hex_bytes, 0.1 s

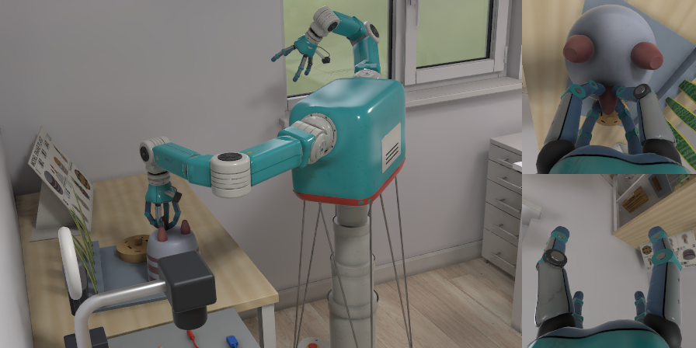R 80 485 2354, -58 76 28, -80 -46 -40, 126, tips 0 -73 123, 72 0 123, 0 72 123, -72 0 123. L -308 766 1672, -1 100 -1, -10 -1 -99, 19, tips 0 15 122, 17 0 122, 0 -17 122, -15 0 122. Base. Camera 920, -2 35 94, 100 5 0

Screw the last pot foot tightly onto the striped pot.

8008008008008008000008008008008008008008008008008008008008008008007FC7FB807F7F800800800800800800800800800800800800800800800
